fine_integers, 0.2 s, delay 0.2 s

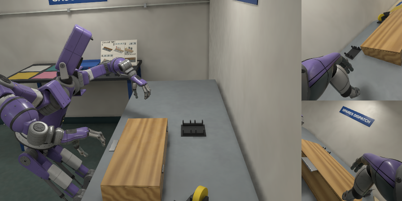R 390 -500 1057, 47 19 -86, 80 32 51, 70, tips 15 5 124, 21 89 125, 4 89 126, -13 90 122. L 494 179 1013, 5 -9 -99, -90 43 -9, 52, tips 15 -13 124, 21 -80 125, 4 -81 125, -13 -80 122. Base. Camera 745 -1437 1628, -11 92 -37, 99 9 -6
39034,-49963,105731,15468,23007,6338,6957,1474,475,12416,2113,8928,12543,389,8937,12565,-1285,8983,12187,49447,17923,101329,-16755,26527,-1589,5239,1531,-1315,12429,2076,-8027,12543,408,-8081,12481,-1285,-8035,12195,0,0,0

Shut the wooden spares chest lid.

39427,-51706,108086,16366,23171,5199,6966,1478,497,12411,2108,8879,12539,395,8886,12563,-1282,9001,12187,49467,17914,101359,-16752,26532,-1606,5258,1536,-1316,12430,2070,-7980,12540,408,-8124,12489,-1283,-8053,12197,0,15,-1
